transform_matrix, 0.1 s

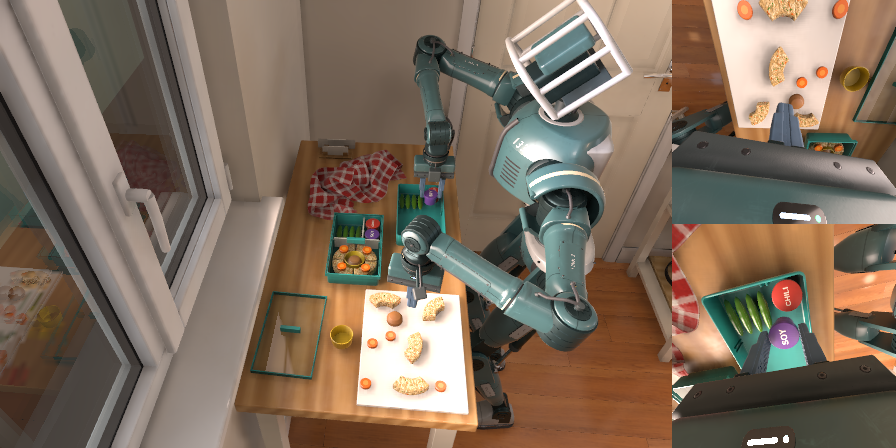R 302 -68 68, -1 0 -100, -100 0 1, 40. L 365 398 152, 1 0 -100, 98 -20 1, 0. Base. Camera 438 1136 1099, 9 -71 -70, -100 -10 -3
right matrix: -0.004 -1.000 -0.005 0.302 -1.000 0.004 -0.001 -0.068 0.001 0.005 -1.000 0.068; gripper: 0.040
left matrix: 0.197 0.980 0.008 0.365 0.980 -0.197 -0.005 0.398 -0.003 0.009 -1.000 0.152; gripper: 0.000
base: 0.000 0.000 0.000

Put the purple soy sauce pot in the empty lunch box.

right matrix: -0.005 -1.000 -0.004 0.302 -1.000 0.005 0.000 -0.068 0.000 0.004 -1.000 0.049; gripper: 0.035
left matrix: 0.199 0.980 0.009 0.365 0.980 -0.199 -0.005 0.398 -0.003 0.010 -1.000 0.152
